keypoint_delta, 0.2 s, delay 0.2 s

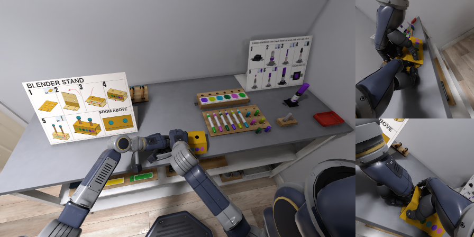R -15 603 340, -4 97 25, -13 -25 96, 49, tips 14 11 125, 15 106 123, 6 44 74, -10 40 66, -21 39 60. L -68 653 327, 18 97 15, -90 23 -38, 0, tips 27 -76 98, 22 -113 121, 5 -40 64, -13 -113 120, -21 -38 54. Base. Head -11 51. Camera 648, 0 78 63, 100 0 0

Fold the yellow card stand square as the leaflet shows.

R499501499498496515502503486t505514500i500491503m500499499r500500500l500500500 L503510499496501499496501499t500500500i499518506m500500500r500500499l500500500 B500500500 E499500
